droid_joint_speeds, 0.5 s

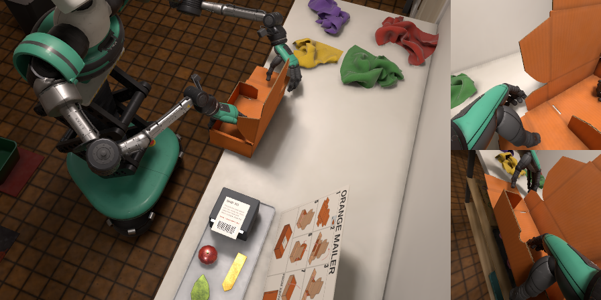R joints 70 35 -74 104 45 -66 34, 524 -23 819, -1 -6 -100, 84 55 -4, 96, tips 15 -8 123, 21 106 124, 4 106 125, -12 107 122, -28 104 102. L joints 52 34 -27 70 74 -63 -2, 647 208 845, -9 -47 -88, -96 27 -5, 76, tips 16 -1 124, 21 -92 125, 4 -92 125, -12 -92 122, -28 -94 107. Torso joints 214. Base. Camera 818 -864 2073, -18 51 -84, 94 34 0

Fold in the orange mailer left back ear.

[0.00, 0.00, 0.00, -0.01, 0.01, 0.01, -0.01, 0.00, 0.000, 0.000, 0.000, 0.000, 0.000, 0.000, 0.000, 0.000, 0.000, 0.000, 0.000, 0.000, 0.000, 0.000, 0.000, -0.41, 0.17, -0.06, 0.90, -0.62, 0.10, 1.00, 0.21, 0.000, 0.000, 0.000, 0.000, 0.000, 0.000, 0.000, 0.000, 0.000, 0.000, 0.000, 0.000, 0.000, 0.000, 0.000, 0.000, 0.000, 0.000, 0.000]
